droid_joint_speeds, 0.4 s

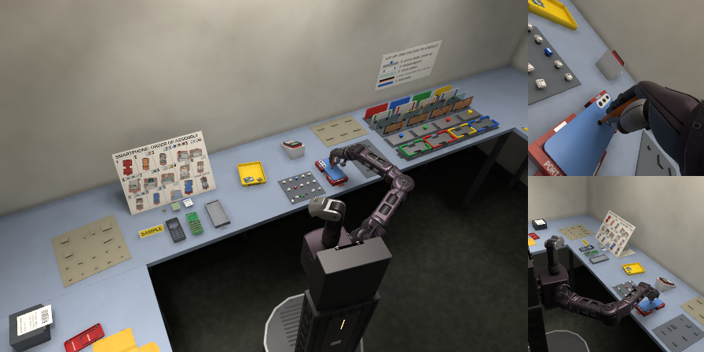R joints 117 60 -111 90 95 -47 8, 587 -268 894, 15 2 -99, 91 38 15, 1, tips 13 32 104, 21 47 106, 5 44 105, -9 36 47, -18 35 43. Torso joints 459. Base. Camera -699 486 2276, 67 -20 -72, -28 -96 1

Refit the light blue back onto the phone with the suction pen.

[0.02, 0.00, 0.01, -0.01, 0.02, -0.03, -0.01, 1.00, 0.000, 0.000, 0.000, 0.000, 0.000, 0.000, 0.000, 0.000, 0.000, 0.000, 0.000, 0.000, 0.000, 0.000, 0.000, 0.000, 0.000, 0.000, 0.000]
